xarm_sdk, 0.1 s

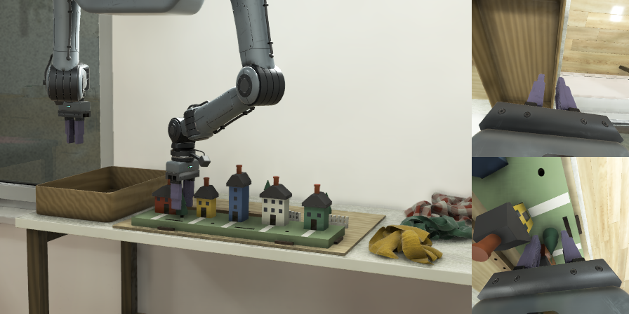R 154 -39 72, -1 1 -100, -98 19 1, 42. L 302 418 210, 0 0 -100, 12 99 0, 25. Base. Camera -1725 -988 517, 91 38 -15, 39 -92 1
right.set_servo_cartesian([153.8, -38.5, 72.4, 179.6, 0.7, -100.8])
right.set_gripper_position(379)
left.set_servo_cartesian([301.7, 418.2, 210.1, -179.8, 0.0, 173.0])
left.set_gripper_position(227)
base.move(0.0, 0.0, 0.0)

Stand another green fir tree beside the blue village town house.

right.set_servo_cartesian([156.4, -39.7, 115.4, 179.7, 1.4, -105.8])
right.set_gripper_position(434)
base.move(0.0, 0.1, 0.0)
